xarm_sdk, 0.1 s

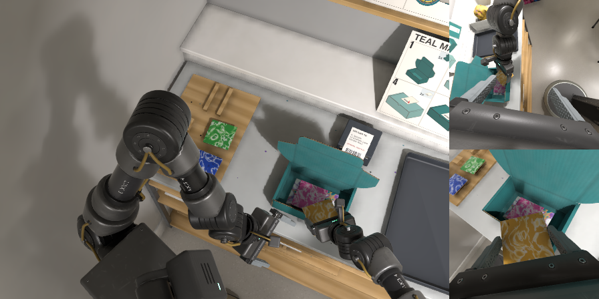R 556 -42 116, 29 56 -78, 89 -46 0, 94. L 338 -33 380, 38 -42 -82, -92 -13 -36, 110. Base. Camera 69 -204 1574, 27 33 -90, 70 -71 -5
right.set_servo_cartesian([555.9, -42.1, 116.3, -179.9, -39.0, 62.8])
right.set_gripper_position(727)
left.set_servo_cartesian([338.4, -33.5, 379.8, -156.4, -25.8, -92.6])
left.set_gripper_position(850)
base.move(0.0, 0.0, 0.0)

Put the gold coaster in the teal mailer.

right.set_servo_cartesian([564.6, -28.3, 115.2, -179.9, -39.0, 70.3])
right.set_gripper_position(666)
left.set_servo_cartesian([338.5, -32.7, 379.9, -156.4, -25.9, -92.6])
